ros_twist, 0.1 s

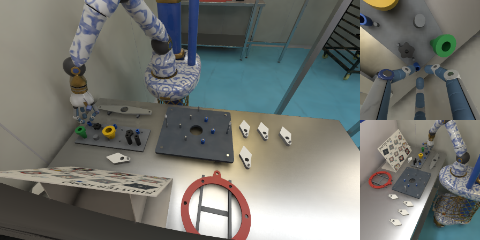R 468 -287 59, 18 -16 -97, 32 -93 21, 24, tips 0 -20 146, 17 10 147, -17 10 147. Base. Camera 924 245 620, -67 -12 -73, -16 99 -1

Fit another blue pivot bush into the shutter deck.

twist: {linear: {x: -0.009, y: -0.004, z: -0.073}, angular: {x: 0.04, y: -0.08, z: -0.26}}
gripper: {position: 0.024}
thumb: {thumb_x: 0.000, thumb_y: 0.000, thumb_z: 0.000}
index: {index_x: 0.000, index_y: 0.000, index_z: 0.000}
middle: {middle_x: 0.000, middle_y: 0.000, middle_z: 0.000}
cmd_vel: {linear: {x: 0.000, y: 0.000}, angular: {z: 0.00}}
